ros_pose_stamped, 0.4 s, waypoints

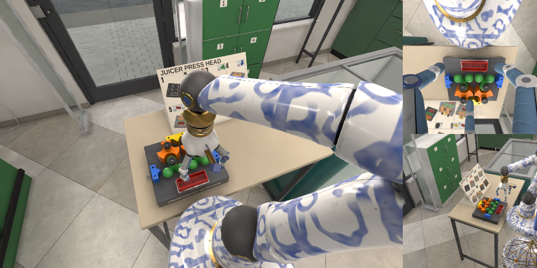R 267 32 228, -1 0 -100, 49 87 0, 103, tips 0 -60 147, 51 30 147, -51 29 147. Base. Head -21 51. Camera 11 124 693, 59 -22 -78, -35 -94 0
pose: {position: {x: 0.2670, y: 0.0317, z: 0.2277}, orientation: {x: -0.251, y: -0.968, z: -0.001, w: 0.005}}
gripper: {position: 0.1031}
thumb: {thumb_x: 0.0000, thumb_y: -0.0600, thumb_z: 0.1468}
index: {index_x: 0.0513, index_y: 0.0298, index_z: 0.1468}
middle: {middle_x: -0.0515, middle_y: 0.0295, middle_z: 0.1468}
base: {forward: 0.0000, left: 0.0000, turn_left: 0.000}
head: {pan: -0.359, tilt: 0.890}

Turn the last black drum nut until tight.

finished: true
